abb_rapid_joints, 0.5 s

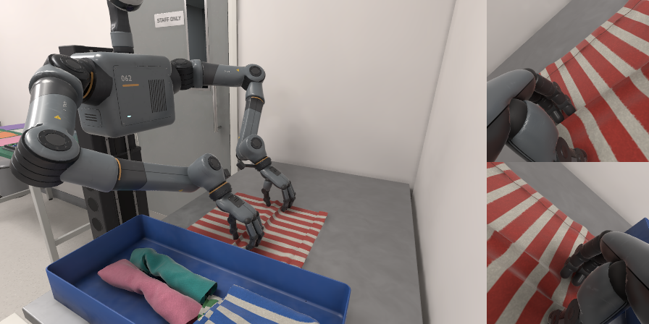R joints 48 47 -86 109 12 -66 95, 528 -64 818, 4 1 -100, 100 0 4, 42, tips 16 17 124, 26 75 125, 6 76 124, -15 74 121. L joints 74 62 -118 113 11 -47 115, 530 160 817, 2 -1 -100, -100 1 -2, 43, tips 16 -17 124, 26 -76 125, 6 -77 125, -15 -74 121. Torso joints 690. Base. Camera 834 -623 1260, -46 83 -32, 87 49 0
T_ROB_R: MoveAbsJ [48.4,47.4,-85.9,109.2,11.7,-66.2,95.4], vmax, fine, tool0;
T_ROB_R: g_MoveTo 41.9;
T_ROB_R: Set_thumb [16.5,17.1,123.7];
T_ROB_R: Set_index [26.1,74.9,124.6];
T_ROB_R: Set_middle [5.6,76.1,124.5];
T_ROB_R: Set_ring [-15.0,73.6,121.2];
T_ROB_L: MoveAbsJ [73.9,62.1,-118.0,113.2,11.1,-47.2,115.4], vmax, fine, tool0;
T_ROB_L: g_MoveTo 43.2;
T_ROB_L: Set_thumb [16.0,-16.7,123.6];
T_ROB_L: Set_index [26.2,-75.7,124.8];
T_ROB_L: Set_middle [5.6,-77.0,124.5];
T_ROB_L: Set_ring [-15.0,-74.5,120.8];
Set_torso [689.7];
Set_base [0.0,0.0,0.0];

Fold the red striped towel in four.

T_ROB_R: MoveAbsJ [48.0,47.2,-86.3,108.7,10.8,-66.0,95.8], vmax, fine, tool0;
T_ROB_R: g_MoveTo 16.2;
T_ROB_R: Set_thumb [17.8,34.4,121.5];
T_ROB_R: Set_index [25.1,66.3,122.6];
T_ROB_R: Set_middle [5.6,70.2,123.6];
T_ROB_R: Set_ring [-14.7,67.4,121.2];
T_ROB_L: MoveAbsJ [73.3,61.8,-118.0,112.7,10.1,-47.2,116.0], vmax, fine, tool0;
T_ROB_L: g_MoveTo 10.6;
T_ROB_L: Set_thumb [17.8,-37.3,121.0];
T_ROB_L: Set_index [25.3,-64.0,123.4];
T_ROB_L: Set_middle [5.6,-67.9,123.4];
T_ROB_L: Set_ring [-14.3,-66.2,120.7];
Set_base [0.1,0.0,0.0];
